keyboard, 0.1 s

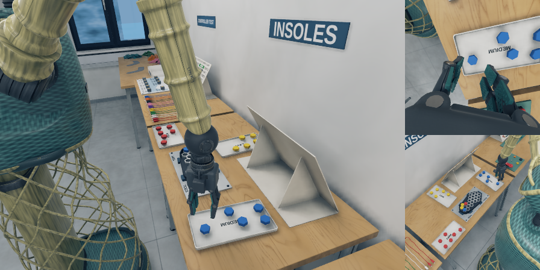R -18 523 525, -1 100 0, 97 1 -24, 48. Base. Camera 641, -2 47 88, 100 4 0

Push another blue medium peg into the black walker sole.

> f11
